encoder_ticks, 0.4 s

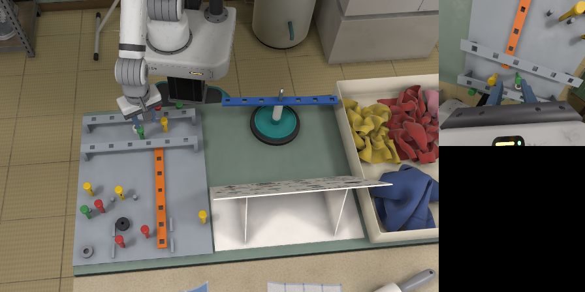R joints -2 12 120 1 48 -35, 480 17 127, 0 1 -100, 59 -81 -1, 38. Torso joints 470. Camera 1157 313 1208, -50 -6 -87, -13 99 1
2026,2190,3414,2059,2589,1650,38,470

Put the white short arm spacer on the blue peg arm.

2055,2199,3427,2049,2566,1663,38,470
